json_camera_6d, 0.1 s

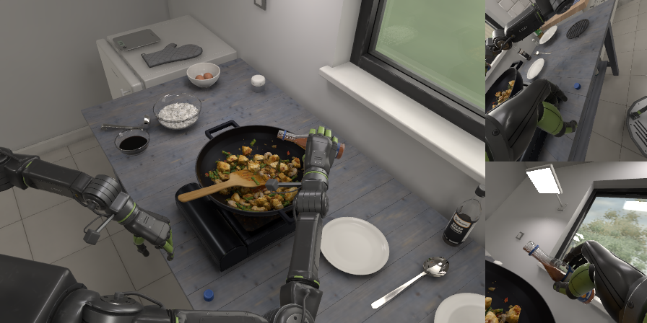R 193 -54 1066, 16 -27 95, 14 -95 -29, 37, tips 18 15 125, 21 68 126, 3 66 126, -12 65 121, -28 59 109. L -214 235 982, 1 72 69, -98 -14 16, 30, tips 15 -16 124, 15 -78 125, 7 -44 74, -10 -40 66, -21 -39 59. Camera 984, -1 -72 -69
{"right": {"position": [0.193, -0.054, 1.066], "rotation": [-0.977, -0.179, 0.112, 0.140, -0.947, -0.289], "gripper": 0.037, "thumb": [0.018, 0.015, 0.125], "index": [0.021, 0.068, 0.126], "middle": [0.003, 0.066, 0.126], "ring": [-0.012, 0.065, 0.121], "little": [-0.028, 0.059, 0.109]}, "left": {"position": [-0.214, 0.235, 0.982], "rotation": [-0.206, 0.676, -0.707, -0.978, -0.135, 0.156], "gripper": 0.030, "thumb": [0.015, -0.016, 0.124], "index": [0.015, -0.078, 0.125], "middle": [0.007, -0.044, 0.074], "ring": [-0.010, -0.040, 0.066], "little": [-0.021, -0.039, 0.059]}}

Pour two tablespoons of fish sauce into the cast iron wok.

{"right": {"position": [0.193, -0.055, 1.065], "rotation": [-0.978, -0.178, 0.114, 0.138, -0.947, -0.290], "gripper": 0.023, "thumb": [0.019, 0.062, 0.108], "index": [0.020, 0.042, 0.117], "middle": [0.004, 0.051, 0.120], "ring": [-0.012, 0.062, 0.120], "little": [-0.027, 0.058, 0.108]}, "left": {"position": [-0.214, 0.235, 0.982], "rotation": [-0.206, 0.676, -0.708, -0.978, -0.135, 0.156], "gripper": 0.030, "thumb": [0.015, -0.015, 0.124], "index": [0.015, -0.078, 0.125], "middle": [0.006, -0.044, 0.073], "ring": [-0.010, -0.040, 0.066], "little": [-0.021, -0.039, 0.059]}}
